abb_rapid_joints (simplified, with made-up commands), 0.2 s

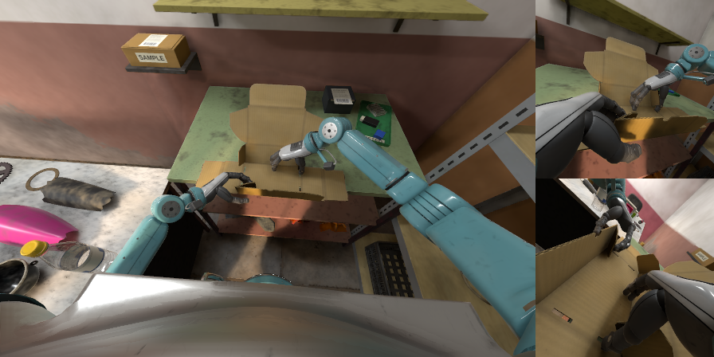R joints 55 19 -54 75 72 -66 -47, 520 -41 817, 2 1 -100, 13 99 1, 80, tips 15 0 125, 21 95 125, 4 94 125. L joints -4 22 -11 115 61 -42 19, 408 92 837, 1 -84 -54, -100 3 -7, 42, tips 15 -19 124, 21 -80 125, 4 -73 125. Torso joints 297. Base. Head 4 57. Camera 140 6 1339, 54 4 -84, 7 -100 0
T_ROB_R: MoveAbsJ [54.8,18.8,-54.0,74.5,72.4,-66.0,-46.8], v10, fine, tool0;
T_ROB_R: g_MoveTo 79.7;
T_ROB_R: Set_thumb [14.5,-0.2,124.8];
T_ROB_R: Set_index [20.7,95.4,125.5];
T_ROB_R: Set_middle [4.2,93.7,125.4];
T_ROB_L: MoveAbsJ [-4.5,22.2,-11.4,114.9,60.9,-41.9,19.1], v10, fine, tool0;
T_ROB_L: g_MoveTo 42.4;
T_ROB_L: Set_thumb [15.4,-19.3,124.3];
T_ROB_L: Set_index [21.5,-80.1,125.2];
T_ROB_L: Set_middle [4.2,-73.4,124.8];
Set_torso [297.2];
Set_base [0.0,0.0,0.0];
Set_head [4.0,57.2];

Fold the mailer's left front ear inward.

T_ROB_R: MoveAbsJ [53.9,18.7,-54.3,72.9,72.3,-65.5,-47.8], v60, fine, tool0;
T_ROB_R: g_MoveTo 84.2;
T_ROB_R: Set_thumb [20.6,-4.0,123.8];
T_ROB_R: Set_index [21.1,95.1,125.5];
T_ROB_R: Set_middle [3.3,96.1,126.6];
T_ROB_L: MoveAbsJ [-4.6,21.6,-12.1,114.1,62.0,-40.1,17.2], v40, fine, tool0;
T_ROB_L: g_MoveTo 39.5;
T_ROB_L: Set_thumb [15.4,-23.3,124.3];
T_ROB_L: Set_index [21.5,-80.9,125.3];
T_ROB_L: Set_middle [4.3,-75.2,124.9];
Set_base [0.1,-0.1,0.0];
